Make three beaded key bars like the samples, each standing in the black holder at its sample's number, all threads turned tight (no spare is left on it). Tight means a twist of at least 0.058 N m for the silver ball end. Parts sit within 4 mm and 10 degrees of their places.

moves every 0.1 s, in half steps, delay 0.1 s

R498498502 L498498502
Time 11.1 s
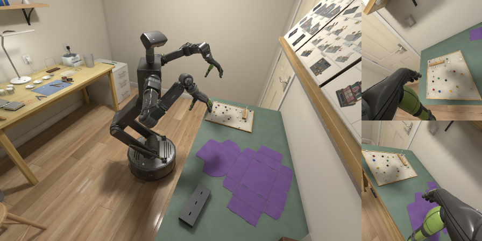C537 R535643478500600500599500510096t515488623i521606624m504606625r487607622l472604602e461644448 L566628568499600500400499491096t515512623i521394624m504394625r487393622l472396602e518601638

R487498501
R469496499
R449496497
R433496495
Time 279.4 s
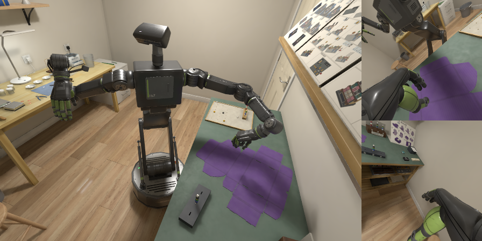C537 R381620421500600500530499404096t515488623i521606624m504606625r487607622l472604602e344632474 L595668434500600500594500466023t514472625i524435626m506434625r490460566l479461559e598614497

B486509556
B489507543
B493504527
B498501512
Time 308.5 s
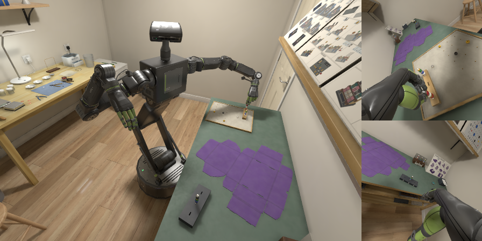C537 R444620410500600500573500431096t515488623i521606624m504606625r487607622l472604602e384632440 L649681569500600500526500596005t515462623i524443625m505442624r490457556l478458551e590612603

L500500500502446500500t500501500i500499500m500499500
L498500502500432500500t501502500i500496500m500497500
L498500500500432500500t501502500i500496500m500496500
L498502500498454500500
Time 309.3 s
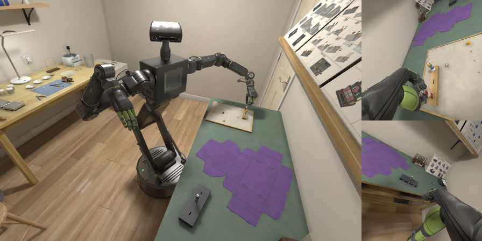C537 R444620411500600500573500431096t515488623i521606624m504606625r487607622l472604602e384632440 L649683569500600499478500597014t515467624i524438625m506438624r490458558l478459552e580611617

Lt500503501r500501506l500500504
Li500499500r500500504l500500502
Lr500500504l500500502
Lt500495500i500505500m500505500r500500503l501501503
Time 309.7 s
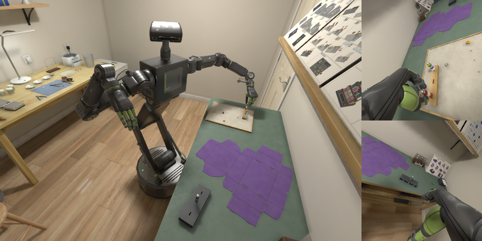C537 R444620411500600500573500431096t515488623i521606624m504606625r487607622l472604602e384632440 L649683569500600499478501598017t515469625i524437626m506437625r490460564l478460557e580611617

Lt500494500l501501503
Lt500494500i500506500m500505500
Lt500496499i500502499m500502499
Lt501487495i499506497m500505497r500500498l500500499
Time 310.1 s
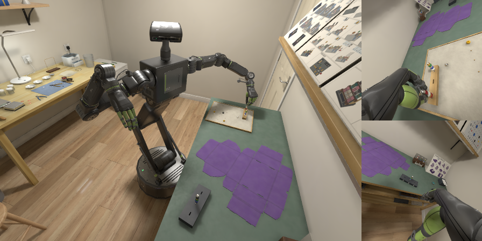C537 R444620411500600500573500431096t515488623i521606624m504606625r487607622l472604602e384632440 L649683569500600499478500598007t515464625i524442626m506442625r490459566l479461560e580611617

Lt503479491i498510496m499509495r500500497l501500497
Lt503478491i498511496m499510495
Lt503477490i497513495m499512494r500500497l501499497
Li497514494m500512494r500500497
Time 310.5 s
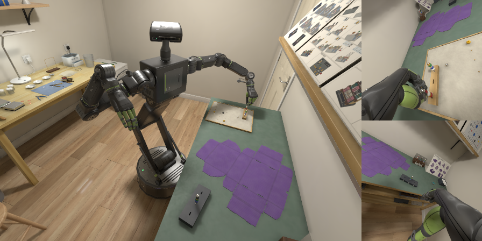C537 R444620411500600500573500431096t515488623i521606624m504606625r487607622l472604602e384632440 L649683569500600499478501598002t515460623i524442625m505443624r490460562l479460556e580611617

Li497515494l500500498
L498498500502500500500t502480491m500511495r500500497l500500498
L498490502t502481492i496513495l500500498
L498482502
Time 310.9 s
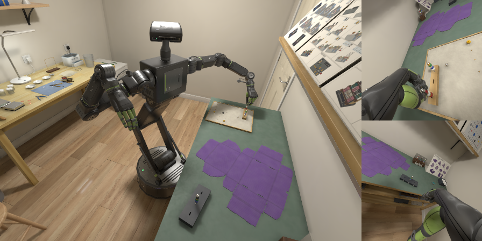C537 R444620411500600500573500431096t515488623i521606624m504606625r487607622l472604602e384632440 L649682569500600500478500598002t515460623i525443625m506444624r490460559l479460553e580611617

L498476502t502485494i496510496m500508496r500499498l500499498
L498474500t501491497i498507498m500505498r500499498
L498468500m500504498
L498460500t501492497i498508497r500499499l500499499
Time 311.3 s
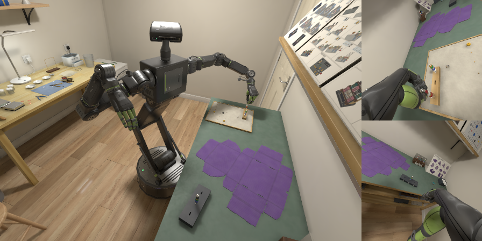C537 R444620411500600500573500431096t515488623i521606624m504606625r487607622l472604602e384632440 L649677569500600500478500598003t515461623i524442626m506444625r490459557l478459552e579610618

L498442500i498509497
L500426500r500499499
L500422500t501490497m500504498r500499499
L498430500t501489497i497509497
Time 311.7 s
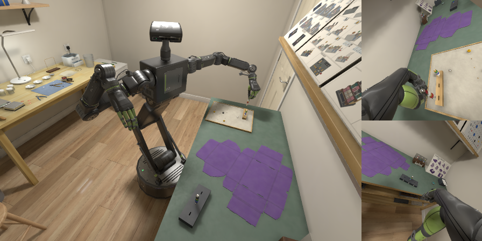C537 R444620411500600500573500431096t515488623i521606624m504606625r487607622l472604602e384632440 L649662569500600500478500598003t515461623i525443625m506444624r490458556l478458551e578609620

L498448500t502489496
L500464498m500505498
L500480500500498500500i498508497
Lt501491497i498509496m500504498
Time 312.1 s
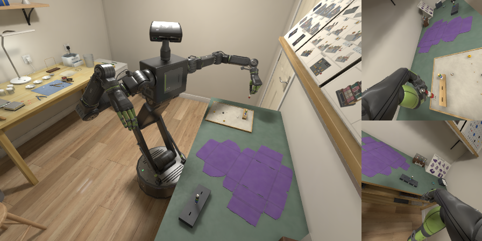C537 R444620411500600500573500431096t515488623i521606624m504606625r487607622l472604602e384632440 L649656569500600500477500597003t515461623i524442626m506444625r490457556l478458551e577609621

hold
Lt501490496i498510496
Lt502487495m500505497
Lt502486495i498510496
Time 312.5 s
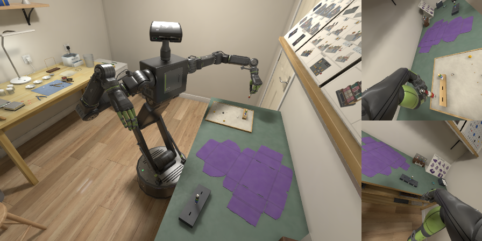C537 R444620411500600500573500431096t515488623i521606624m504606625r487607622l472604602e384632440 L649656569500600500477500597003t515461623i524443625m506444624r490457556l478458551e577609621

L500498498t503484494i497511495m500507496
L501498496t503483493i497512495
hold
Lt503481493i497513495m499508496
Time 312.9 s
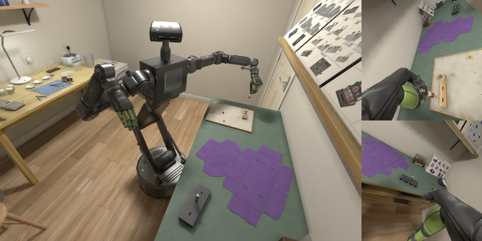C537 R444620411500600500573500431096t515488623i521606624m504606625r487607622l472604602e384632440 L649656568500600500477500597002t515461623i524443625m506444624r490457556l478458551e577609620

Lt503481492i497514494
hold
Lt503482493i498514495
hold
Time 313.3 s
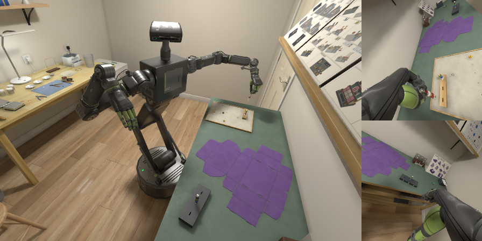C537 R444620411500600500573500431096t515488623i521606624m504606625r487607622l472604602e384632440 L649656569500600500477500597001t515460623i524443625m505445624r490457556l478458551e577609620

Lt502484494 B502496500
B506487500
Lt502486495i497510496m500506497 B511476500
Lt503487495 B516465500
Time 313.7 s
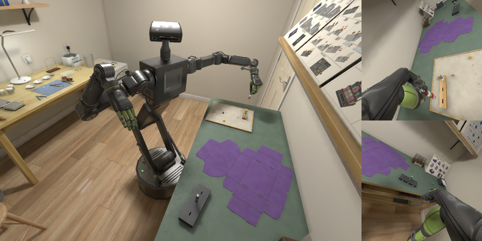C537 R441619405500600499573499431096t515488623i521606624m504606625r487607622l472604602e382632435 L647656563500600499477501597002t514461623i524443625m505445624r490457556l478458551e576609615

Lt503488495i497509496m501505497 B521456500
Lt503489496 B524450500
Lt502488496i498511496 B526444500
Lt502484494i498513495m500506497 B527441501
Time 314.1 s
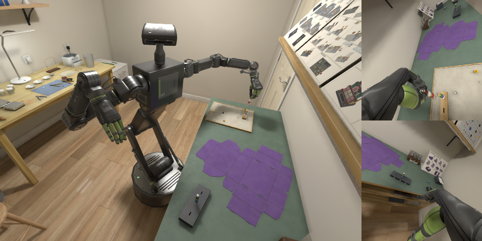C537 R433620380500600500573500431096t515488623i521606624m504606625r487607622l472604602e374633414 L639656538500600500477500597003t515461623i524443625m506444624r490457556l478458551e568609594

Lt502483494 B528440501
Lt502484494 B528442500
Lt502485494 B527444500
Lt502486495i497510496 B524448500
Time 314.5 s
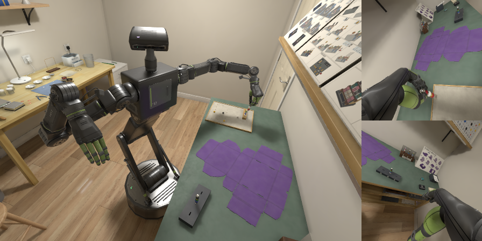C537 R426620357500600500573500432096t515488623i521606624m504606625r487607622l472604602e366632387 L631656515500600500477500597002t515461623i525443625m506444625r490457556l478458551e560609567

Lt502487495 B520456500
Lm499506497 B516465500
B512475500
Lt503488496m500505497 B507486500
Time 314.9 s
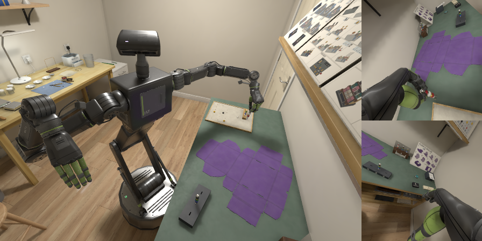C537 R420620339501600500573500432096t515488623i521606624m504606625r487607622l472604602e360632370 L625655497500600500477500597002t514461623i524443625m506444624r490457556l478458551e554609551

hold
hold
hold
hold
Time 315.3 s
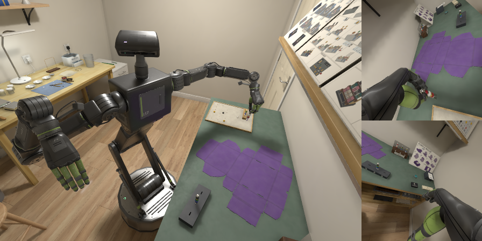C537 R420620340500600500573500432096t515488623i521606624m504606625r487607622l472604602e360632369 L625656498500600500477500597002t515461624i524443625m506444624r490457556l478458551e554609549

hold
hold
hold
hold
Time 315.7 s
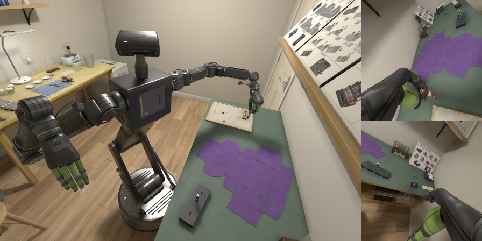C537 R420620339500600500573500432096t515488623i521606624m504606625r487607622l472604602e360632369 L625656497500600500477500597002t515461624i524443625m506444624r490457556l478458551e553609549

hold
L493486492
L484476478
L464484451500502500500
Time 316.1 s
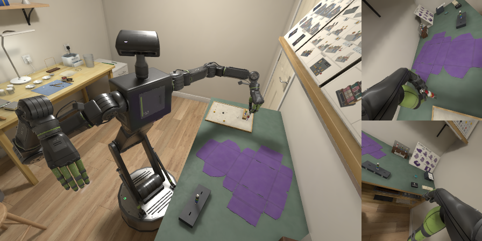C537 R420620339500600500573500432096t515488623i521606624m504606625r487607622l472604602e360632369 L623653494500600500477500597002t515461624i524443625m506444624r490457556l478458551e553609550

L447502427500504500500
L437512412500504500500
L436512410500504500500
L434514410
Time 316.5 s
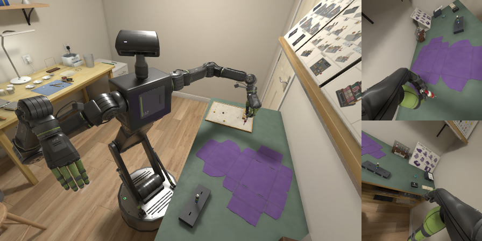C537 R420620339500600500573500432096t515488623i521606624m504606625r487607622l472604602e360632369 L610656476500600500480500598002t515461624i524443625m506444624r490457556l478458551e552609551

L436514410498504500500
L436514410i497511496
L436512410500504500500
L436514410500504500500
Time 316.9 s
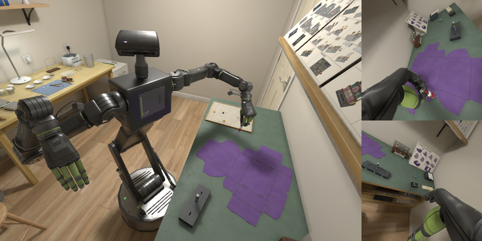C537 R420620339500600500573500432096t515488623i521606624m504606625r487607622l472604602e360632369 L598659459500600500482500598003t515461624i524443625m506444624r490457556l478458551e556609547

L436514410
Re500500500 L437514412498504500500e533490454
L436512412
L436512410498504500500
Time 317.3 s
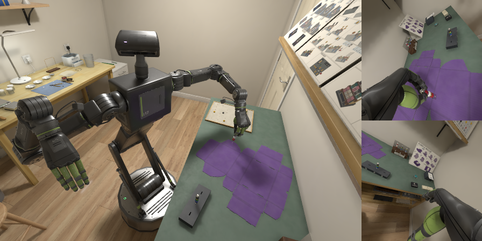C537 R420620339500600500573500432096t515488623i521606624m504606625r487607622l472604602e360632369 L582662437500600500485500599003t515462624i524443625m506445624r490457556l478458551e563607537

L436514410t501487495m500504498
L437514412498502502500
L437512414495504505500e529498424
L439514415492504508500e525502424
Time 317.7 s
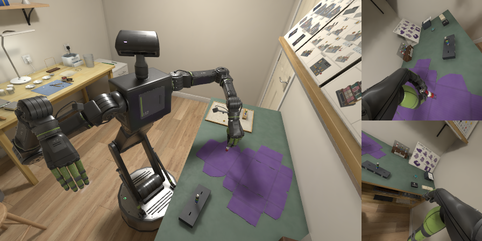C537 R420620339500600500573500432096t515488623i521606624m504606625r487607622l472604602e360632369 L570666420498600499488501599003t515461624i524443625m506444624r490457556l478458551e570607521

L441512415489504512500e520504420
L437514414484504515500
L437514414482504515500
L441514415482504516500
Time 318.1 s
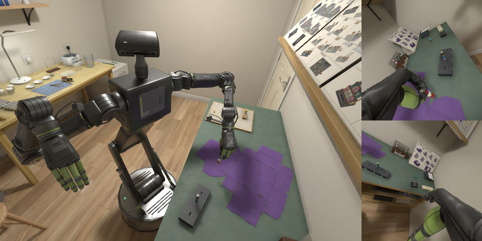C537 R420620339500600500573500432096t515488623i521606624m504606625r487607622l472604602e360632369 L556669401488599490490509599003t515461623i524443625m506444624r490457556l478458551e574609504

L441514415482504518500
L439516415482504518500t503487495i497512495
L442514420482504516500e493536429
L452516432483504513500e491534441
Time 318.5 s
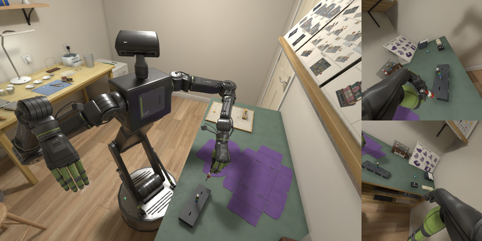C537 R420620339500600500573500432096t515488623i521606624m504606625r487607622l472604602e360632369 L543673382475594479492520598003t515462623i524443625m506444624r490457556l478458551e574617488

L463518447485502511500e490534455
L480520471490500508500t502485495i497513495m500505498
L492520490492500507500
L500512500
